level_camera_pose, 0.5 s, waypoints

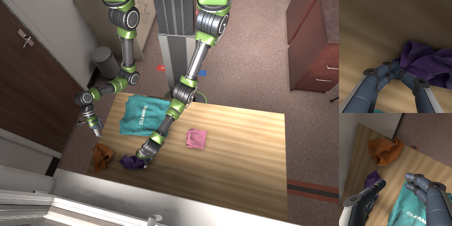R -542 1040 421, -4 98 -17, -31 15 94, 40, tips 0 -29 146, 12 28 147, -12 28 147. L -282 1225 291, 0 100 -1, -99 0 -13, 0, tips 0 -1 143, 12 0 145, -12 0 145. Base. Camera 2022, -10 89 44, 99 11 0
R364760355496598483469515594040t500500500i500500500m500500500 L429806323500600499401500487000t500500500i500500500m500500500 B500500500

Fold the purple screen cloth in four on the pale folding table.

Rm500501500 L427789322499600498402499482000t500475483i500521487m500521487
